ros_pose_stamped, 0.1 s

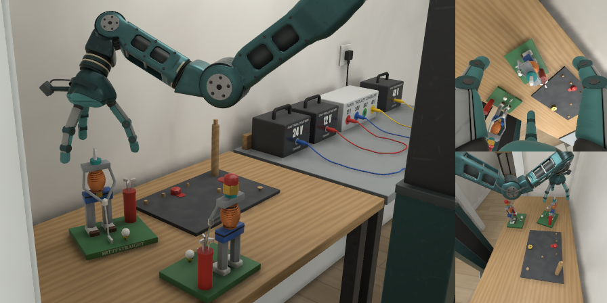R 532 270 216, 0 1 -100, 19 -98 -1, 148, tips 0 -84 152, 73 42 152, -72 42 153. Camera -384 936 606, 60 -72 -34, -77 -64 2
pose: {position: {x: 0.5325, y: 0.2696, z: 0.2157}, orientation: {x: -0.996, y: -0.094, z: -0.002, w: 0.003}}
gripper: {position: 0.1478}
thumb: {thumb_x: 0.0000, thumb_y: -0.0844, thumb_z: 0.1523}
index: {index_x: 0.0728, index_y: 0.0420, index_z: 0.1525}
middle: {middle_x: -0.0725, middle_y: 0.0418, middle_z: 0.1528}

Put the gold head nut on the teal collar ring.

pose: {position: {x: 0.5300, y: 0.2642, z: 0.2325}, orientation: {x: -0.996, y: -0.085, z: -0.002, w: 0.003}}
gripper: {position: 0.1381}
thumb: {thumb_x: 0.0000, thumb_y: -0.0754, thumb_z: 0.1523}
index: {index_x: 0.0658, index_y: 0.0380, index_z: 0.1525}
middle: {middle_x: -0.0655, middle_y: 0.0378, middle_z: 0.1528}
